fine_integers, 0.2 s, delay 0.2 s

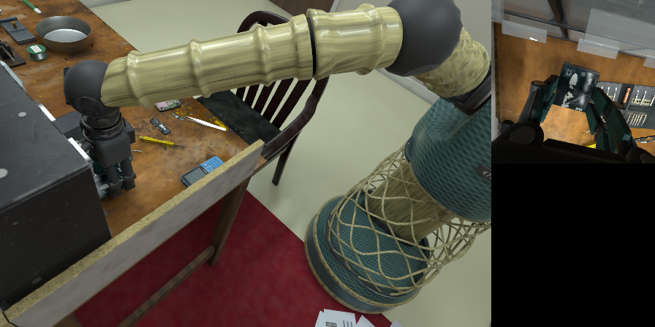R 877 -608 54, 0 -1 -100, -8 -100 1, 58. Camera 1042 -230 616, -57 -30 -76, -67 71 21
87663,-60849,5405,31331,-1267,-17,5785

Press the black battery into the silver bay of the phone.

80766,-66807,6826,31162,3624,-94,5310
